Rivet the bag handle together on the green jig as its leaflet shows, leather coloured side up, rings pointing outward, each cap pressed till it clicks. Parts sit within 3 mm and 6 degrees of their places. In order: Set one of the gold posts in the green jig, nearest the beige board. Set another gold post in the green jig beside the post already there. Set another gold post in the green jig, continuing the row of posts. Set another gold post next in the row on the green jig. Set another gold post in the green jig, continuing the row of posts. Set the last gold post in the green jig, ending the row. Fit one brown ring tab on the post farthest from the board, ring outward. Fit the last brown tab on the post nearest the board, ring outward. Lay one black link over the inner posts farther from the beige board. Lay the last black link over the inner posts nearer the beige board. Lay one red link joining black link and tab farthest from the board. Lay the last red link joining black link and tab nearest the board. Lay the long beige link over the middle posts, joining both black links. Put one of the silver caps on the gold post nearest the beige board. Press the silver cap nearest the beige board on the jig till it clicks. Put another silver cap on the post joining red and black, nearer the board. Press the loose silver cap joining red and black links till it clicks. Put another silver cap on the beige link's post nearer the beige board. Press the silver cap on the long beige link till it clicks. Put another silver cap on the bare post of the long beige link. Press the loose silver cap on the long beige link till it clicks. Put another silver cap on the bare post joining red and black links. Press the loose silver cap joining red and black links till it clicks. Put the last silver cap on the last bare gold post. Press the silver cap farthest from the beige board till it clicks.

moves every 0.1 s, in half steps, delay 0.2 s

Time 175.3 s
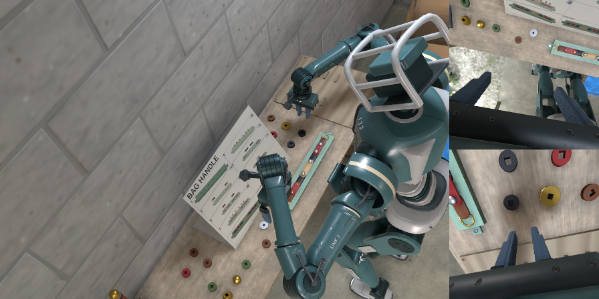C554 R513865534500600499416500554025e579805567 L482804404500600500554500584110e495781337

R512500606
R512500606502500500500
R510500605
R510500605
R512500606
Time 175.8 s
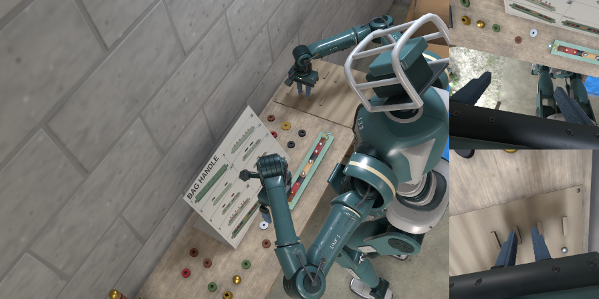C554 R517865566500600500416500554025e591801572 L482804404500600500554500584110e495781337

R512500606
R512502602502500502500
R510506585
R508510567
R502518540
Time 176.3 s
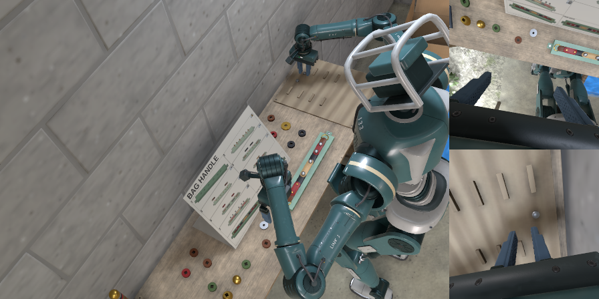C554 R520865593500600500416500554025e592799572 L482804404500600500554500584110e495781337

R500522516
R502516504
hold
R500500500500500500500
hold
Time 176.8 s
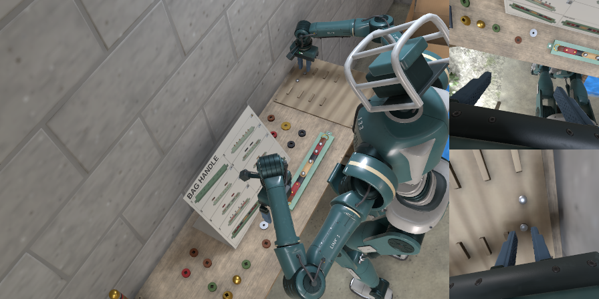C554 R521869599500600500416500554025e590801571 L482804404500600500554500584110e495781337

R498502500
R498508500
R500518500
R500526500
R498530500
R498524500
R500514500
